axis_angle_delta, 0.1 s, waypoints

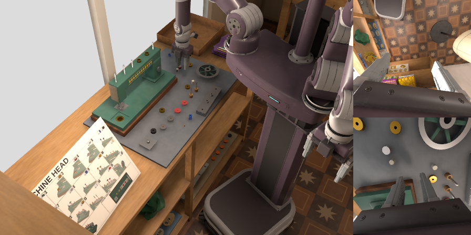R 77 -530 99, 0 0 -100, -34 94 0, 35. L 293 359 432, 0 0 -100, 0 100 0, 94. Base. Camera 946 574 1230, -41 -54 -73, -79 61 -1

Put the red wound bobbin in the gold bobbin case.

right position: -3.8 -7.0 -3.3; rotation: -0.67 -0.49 -0.55 1.2
left position: 0.0 0.0 -0.1; rotation: 0.08 1.00 0.03 0.1
base: 0.0 0.0 0.0
